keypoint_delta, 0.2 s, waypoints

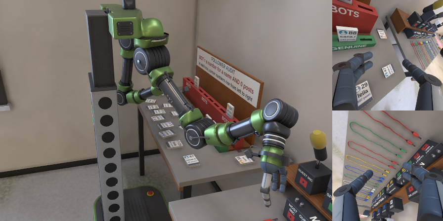R 320 571 647, 14 98 -17, 64 4 77, 65, tips 0 -42 145, 12 41 147, -12 41 147. L 135 630 1291, 67 55 -50, -22 -50 -84, 66, tips 0 42 145, 12 -41 147, -12 -41 147. Base. Camera 824, 1 43 90, 100 -1 0

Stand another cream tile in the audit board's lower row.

R500500500497500496503501503t500500500i500500500m500499500 L509533477432613552372575580t500499500i500500500m500500500 B500500500
